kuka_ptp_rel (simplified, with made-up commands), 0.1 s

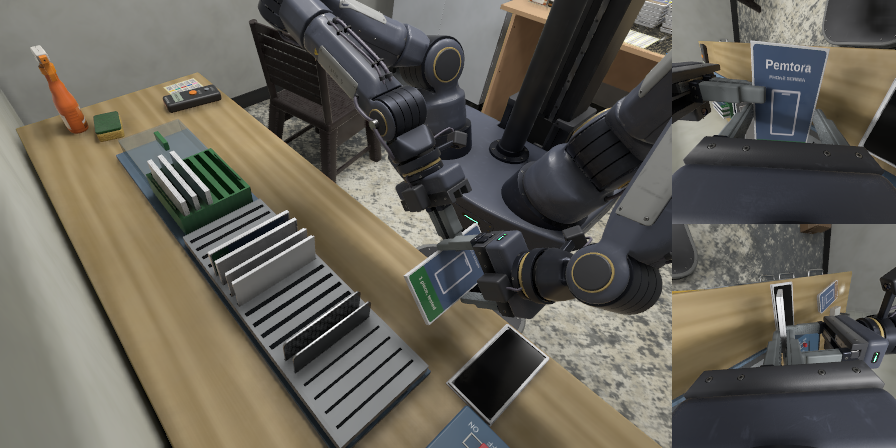R joints 15 57 64 116 -63 30 83, 357 126 967, 0 71 -71, 1 71 71, 6. L joints -10 25 -32 116 43 61 -48, 385 160 947, 0 -72 -70, 0 70 -72, 85. Torso joints 507. Base. Camera 777 316 1449, -45 -52 -73, -77 64 2

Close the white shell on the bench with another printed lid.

R: GRIP(19.5)
L: GRIP(77.2)
